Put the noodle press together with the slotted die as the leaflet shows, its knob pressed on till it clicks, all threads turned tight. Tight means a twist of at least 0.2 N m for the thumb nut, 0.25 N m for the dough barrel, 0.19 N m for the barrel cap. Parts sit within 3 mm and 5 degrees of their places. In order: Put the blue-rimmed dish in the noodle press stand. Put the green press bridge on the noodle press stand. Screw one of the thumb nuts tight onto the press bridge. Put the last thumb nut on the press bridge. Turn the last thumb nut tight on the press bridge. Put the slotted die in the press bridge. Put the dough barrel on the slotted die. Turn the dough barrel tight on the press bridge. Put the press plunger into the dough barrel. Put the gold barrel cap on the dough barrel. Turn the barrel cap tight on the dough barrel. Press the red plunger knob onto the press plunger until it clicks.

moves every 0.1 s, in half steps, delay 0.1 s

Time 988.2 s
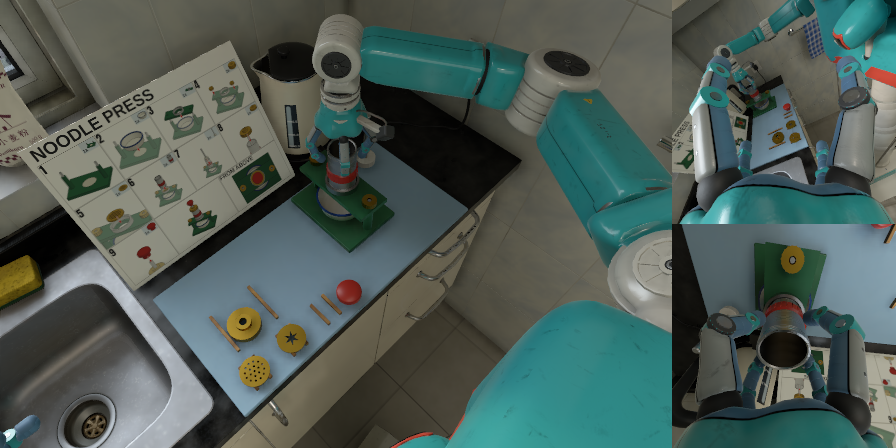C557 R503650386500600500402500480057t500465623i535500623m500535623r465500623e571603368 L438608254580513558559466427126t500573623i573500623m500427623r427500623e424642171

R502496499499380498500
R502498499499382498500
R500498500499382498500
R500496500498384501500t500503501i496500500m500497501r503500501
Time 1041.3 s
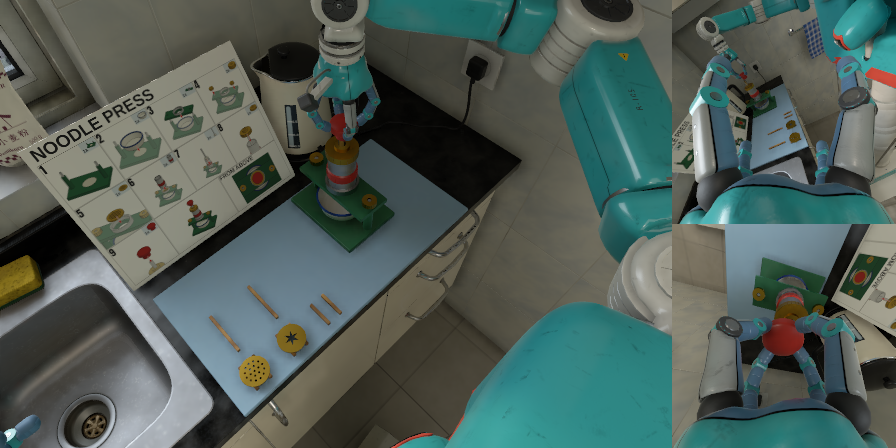C557 R503625383500600500478500598037t500474622i525500622m500524622r474500622e573581368 L438608254580513558559466427126t500573623i573500623m500427623r427500623e424642171

R500504517
hold
hold
hold
R500500497
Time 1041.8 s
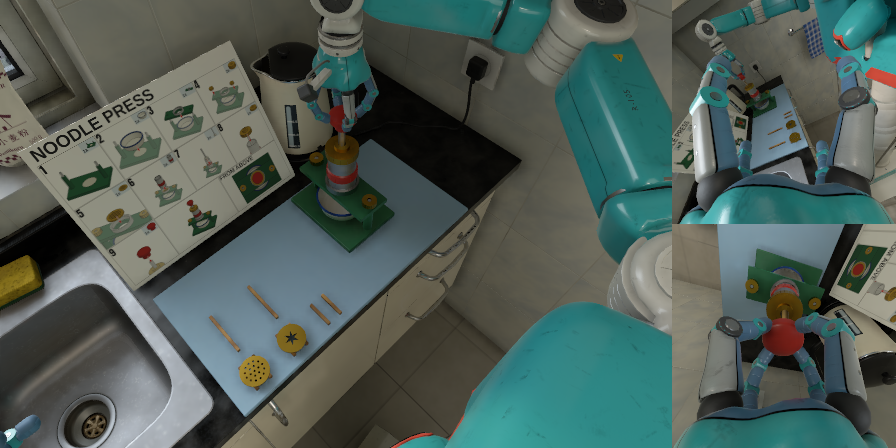C557 R503626386500600500478500598037t500474622i525500622m500524622r474500622e571582368 L438608254580513558559466427126t500573623i573500623m500427623r427500623e424642171

R499504498
R499508498
R499508498498500501500
R500508497
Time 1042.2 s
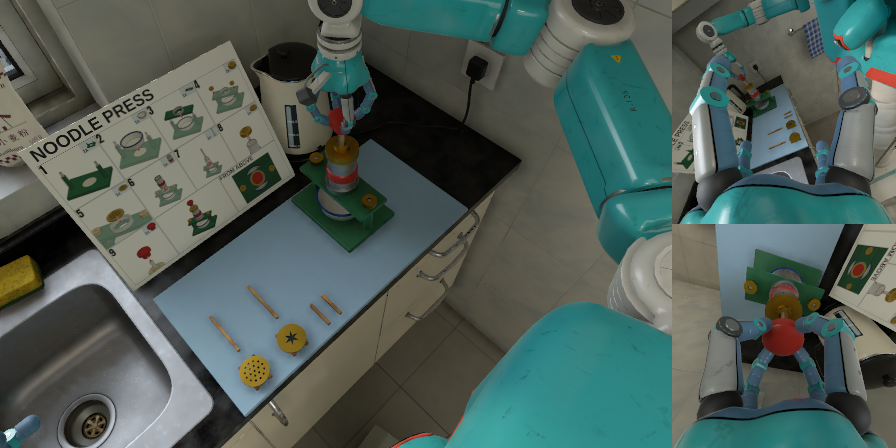C557 R503628386500600500478500598037t500474622i525500622m500524622r474500622e571582368 L438608254580513558559466427126t500573623i573500623m500427623r427500623e424642171

R502506499
R502506499
R500508497
R500508497
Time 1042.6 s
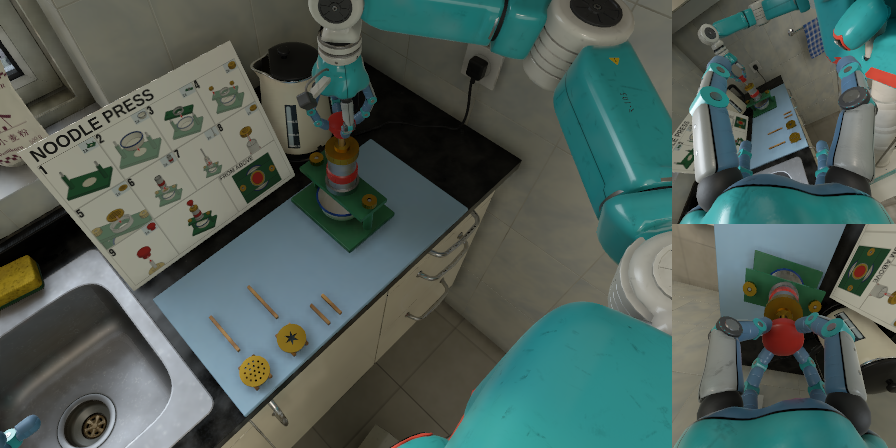C557 R502630386500600500478500598037t500474622i525500622m500524622r474500622e571583368 L438608254580513558559466427126t500573623i573500623m500427623r427500623e424642171

R502508499
R502508499
R502508499e500498500
R502512499
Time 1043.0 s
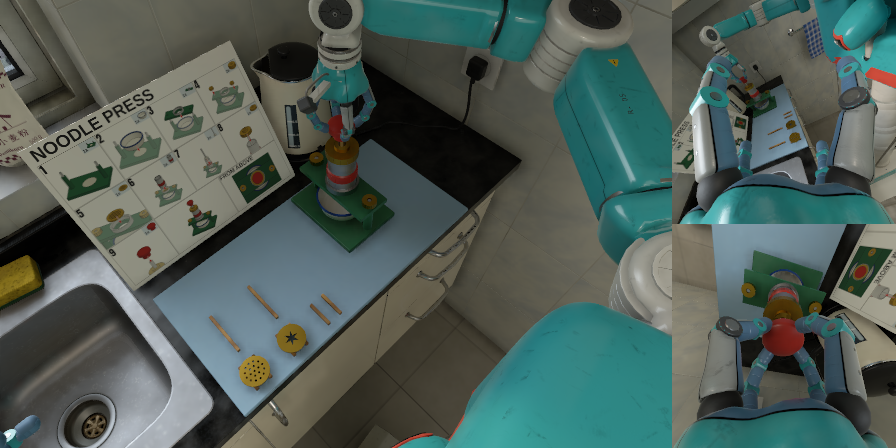C557 R502632386499600500478500598037t500474622i525500622m500524622r474500622e571584368 L438608254580513558559466427126t500573623i573500623m500427623r427500623e424642171

R502516499
R502520499
R502524499
R502528499
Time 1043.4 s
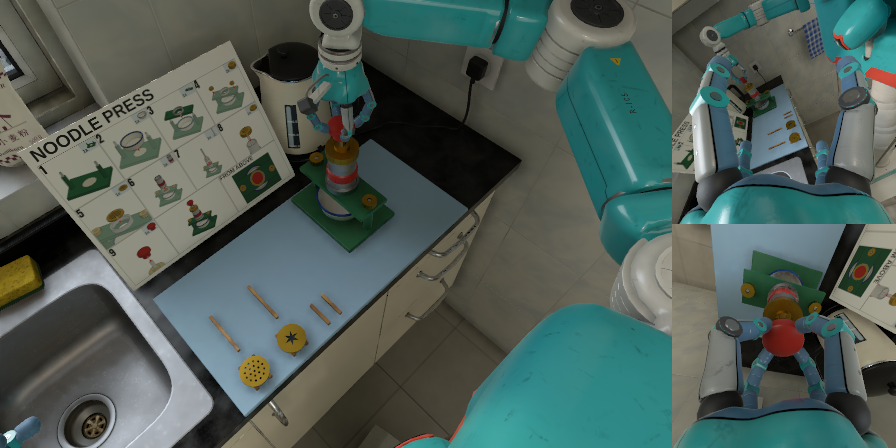C557 R502632386499600500478499598037t500474622i525500622m500524622r474500622e571583368 L439608254580513558559466427126t500573623i573500623m500427623r427500623e424642171

R502532499
R500500503500500500500
R500498500499500498500
R500502500
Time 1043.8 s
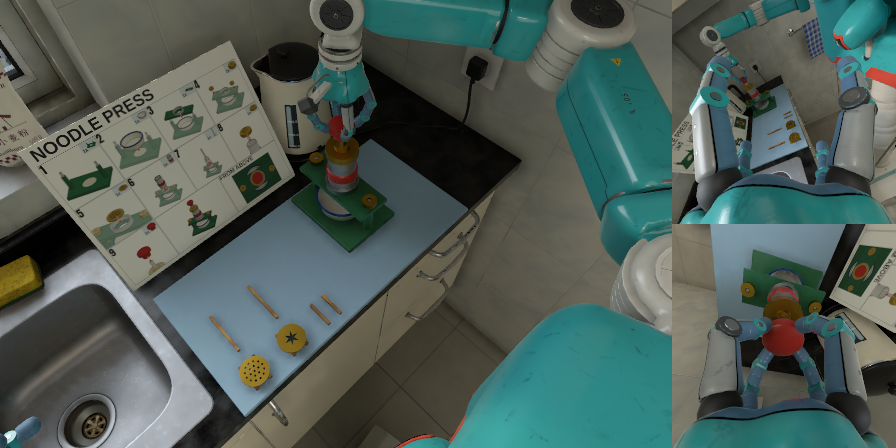C557 R502632387499600501478499598037t500474622i525500622m500524622r474500622e571584368 L438608254580513558559466427126t500573623i573500623m500427623r427500623e424642171

hold
hold
hold
R502500499499500498500t500527486i463500476m500462474r538500476
Rt500514494i480500491m500479490r521500491
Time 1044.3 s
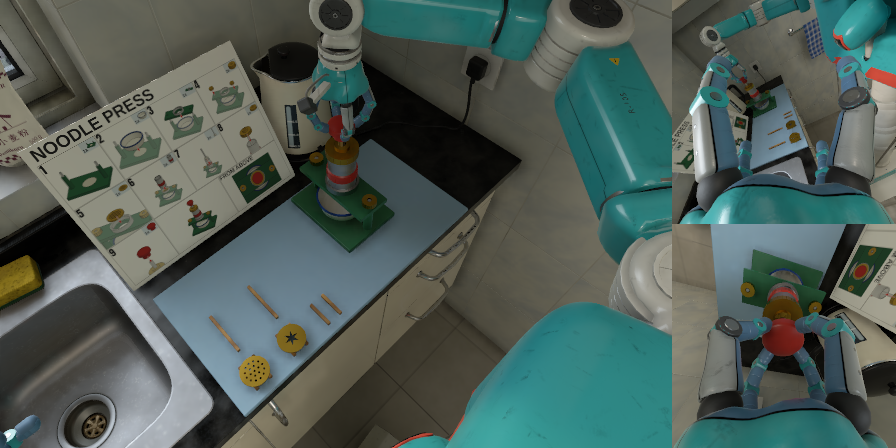C557 R502632386499600500478499598037t500474622i525500622m500524622r474500622e571584368 L438608254580513558559466427126t500573623i573500623m500427623r427500623e424642171

Rt500499500i499500500m500499500r501500500
R502498496t500498500i501500500m500501500r499500500
Rt500498500i502500500m500502500r498500500
R502498499t500497500i503500500m500503500r497500500
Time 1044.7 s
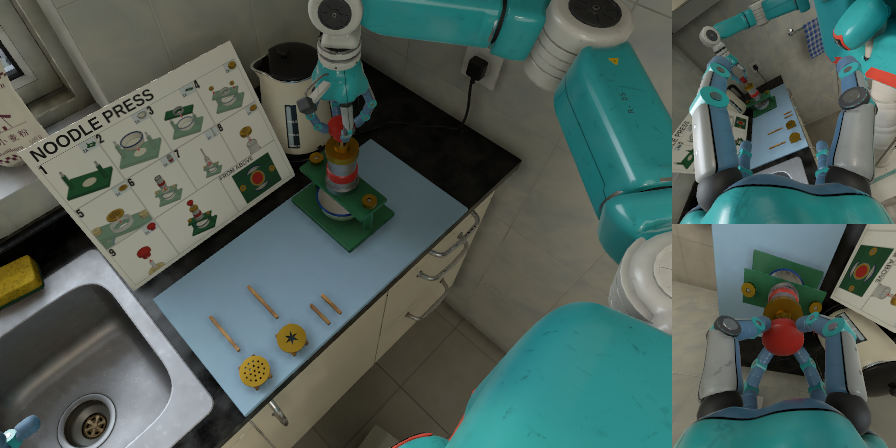C557 R502632386500600500478500598041t500472622i526500622m500526623r473500623e571583368 L438608254580513558559466427126t500573623i573500623m500427623r427500623e424642171

R502494499t500499500i501500500m500501500r500500499
R503482498t500496500i505500500m500507500r496500500
R504466495502500503500t500496500i506500500m500507500r495500500
R513452483507500507500t500495501i507500501m500507500r494500501
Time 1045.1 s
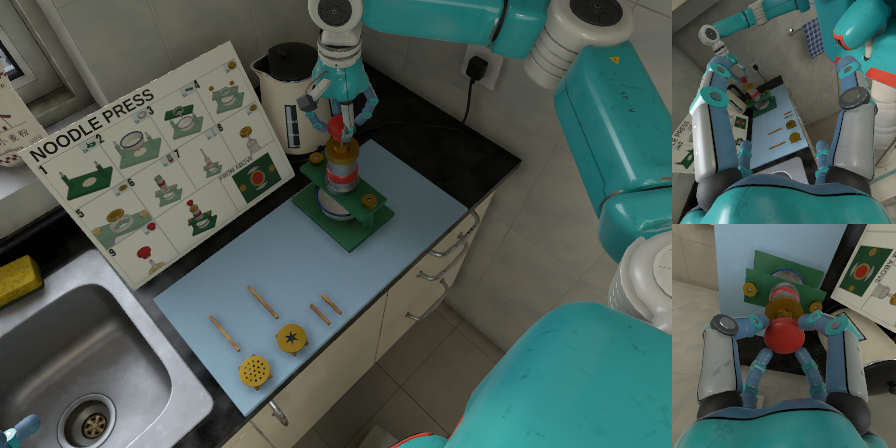C557 R503630386500600500478500598048t500469622i530500622m500530623r470500622e571583368 L438608254580513558559466427126t500573623i573500623m500427623r427500623e424642171

R525446470511502509500t500496501i506500501m500505500r494500501
R536458457515500511500t500495501i505500501m500505500r495500501
R541474448517500513500t500496500i505500500m500504500r495500500
R545492443518500514500t500495500i505500500m500505500r495500500
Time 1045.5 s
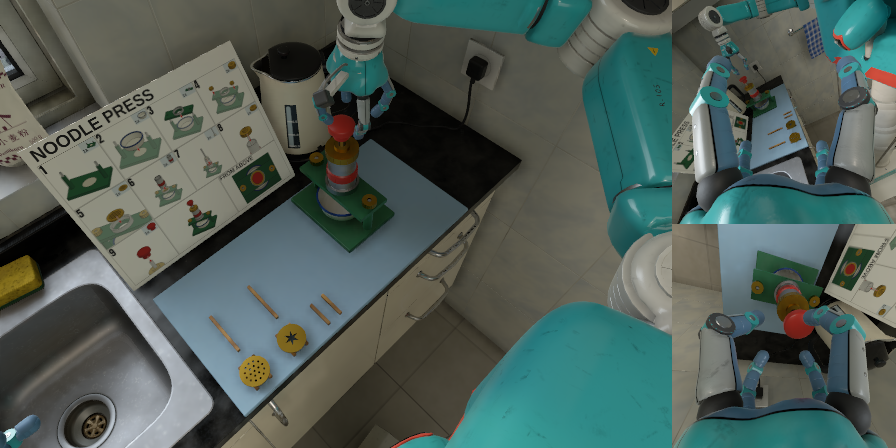C557 R508620379493599510479489597061t500463623i537500623m500537623r463500623e580578367 L438608254580513558559466427126t500573623i573500623m500427623r427500623e424642171

R545502443518500514500
R545504443517500513500t500495500i505500500m500505500r495500500 L502498499
R543504444515500514500r496500500
R539502448515500514500t500496500i505500500m500505500r495500500
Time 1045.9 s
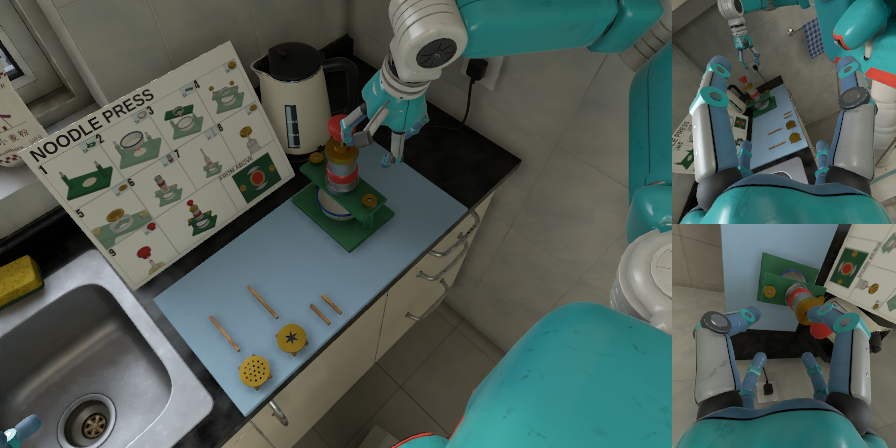C557 R517621367483596524481473594070t500458623i542500623m500542623r459500623e595575364 L438608254580513558559466427126t500573623i573500623m500427623r427500623e424642171

R536500454514500512500t500497500i504500500r496500500
R525498470510500507500t500497500m500503500
R513498483505500504500
Rt500499500
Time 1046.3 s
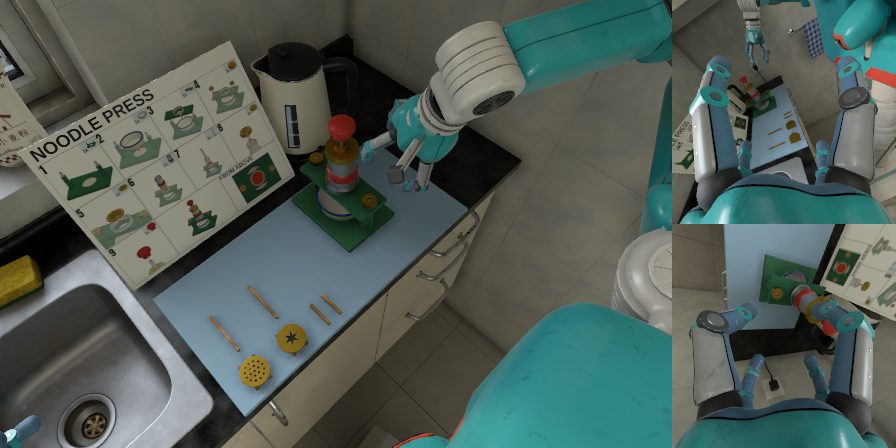C557 R523621359476592532483464592077t500455623i545500623m500545623r455500623e605573360 L439608254580513558559466427126t500573623i573500623m500427623r427500623e424642171

hold
R502498499500500500500
hold
hold
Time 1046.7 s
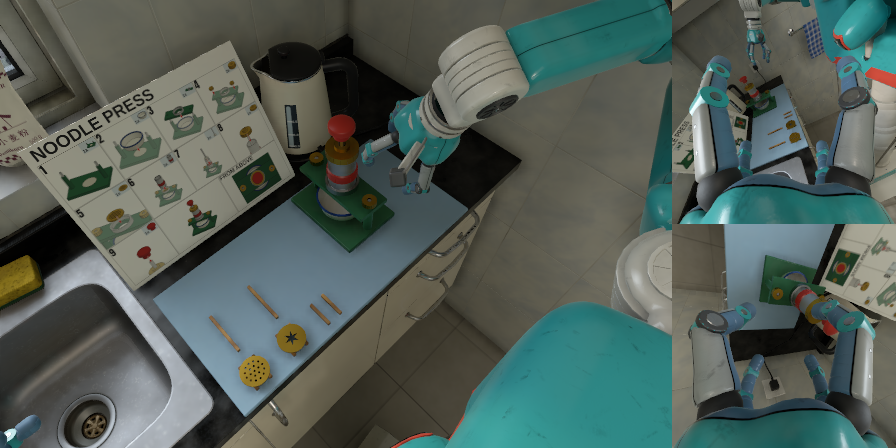C557 R523621358475591533483463591079t500454623i546500623m500546623r454500623e605572360 L438608254580513558559466427126t500573623i573500623m500427623r427500623e424642171

hold
hold
hold
hold
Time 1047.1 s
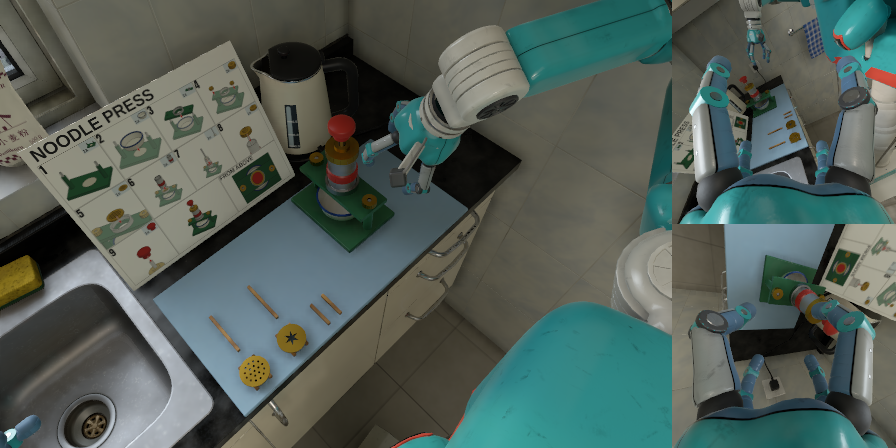C557 R523621358475591533483463591079t500454623i546500623m500546623r454500623e605572360 L438608254580513558559466427126t500573623i573500623m500427623r427500623e424642171

hold
hold
hold
hold
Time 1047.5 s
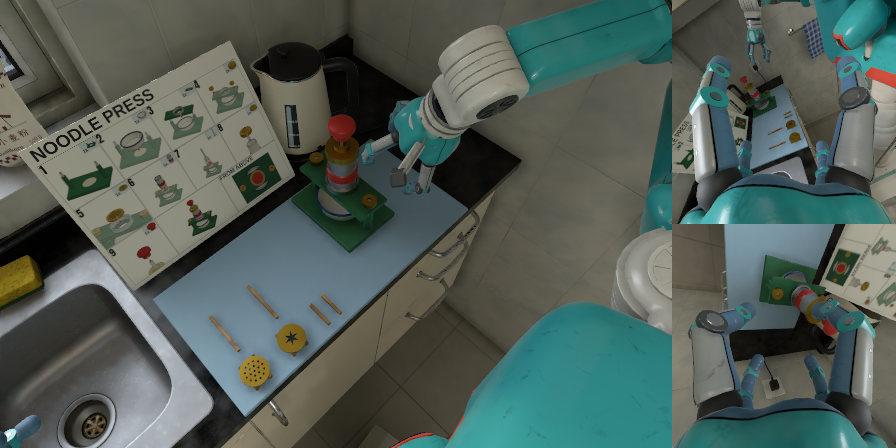C557 R523621358475591533483463591079t500454623i546500623m500546623r454500623e605572360 L438608254580513558559466427126t500573623i573500623m500427623r427500623e424642171

done
